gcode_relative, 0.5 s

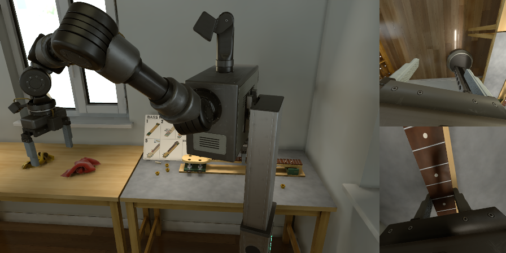R 59 -483 877, 1 1 -100, -28 96 1, 48. L 417 475 1333, 0 0 -100, 0 -100 0, 110. Base. Camera -228 969 1692, 37 -85 -38, -92 -39 -2

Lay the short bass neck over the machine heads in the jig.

T1 G91 G1 X0.0 Y-0.4 Z-12.5 A0.0 B0.0 C0.0 S38.0
